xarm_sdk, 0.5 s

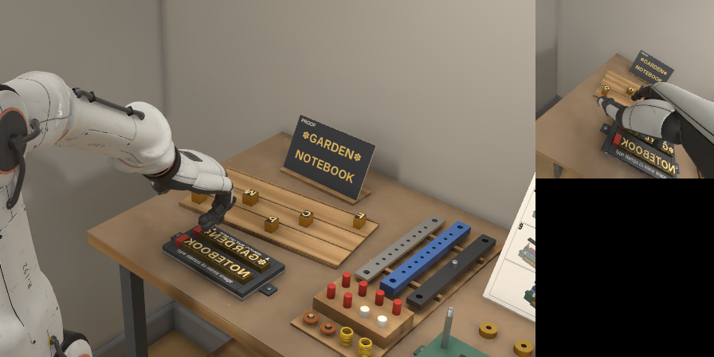R 500 175 63, 4 15 -99, 100 -4 3, 38, tips 96 92 149, 26 175 162, 4 128 180, -18 86 159, -31 63 124. Base. Camera -347 -662 870, 68 52 -52, 62 -78 3
arm.set_servo_cartesian([500.0, 175.4, 62.8, 178.2, -8.8, 87.8])
arm.set_gripper_position(239)
arm.move_thumb(95.5, 91.8, 149.2)
arm.move_index(26.2, 174.8, 161.8)
arm.move_middle(4.2, 127.9, 179.6)
arm.move_ring(-18.2, 85.5, 158.7)
arm.move_little(-31.4, 63.0, 123.7)
base.move(0.0, 0.0, 0.0)

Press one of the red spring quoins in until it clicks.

arm.set_servo_cartesian([499.9, 175.1, 63.1, 178.2, -8.7, 87.8])
arm.set_gripper_position(116)
arm.move_thumb(83.6, 124.5, 121.1)
arm.move_index(25.5, 149.3, 176.1)
arm.move_middle(4.8, 155.8, 177.9)
arm.move_ring(-23.3, 170.5, 163.6)
arm.move_little(-54.7, 159.8, 133.8)
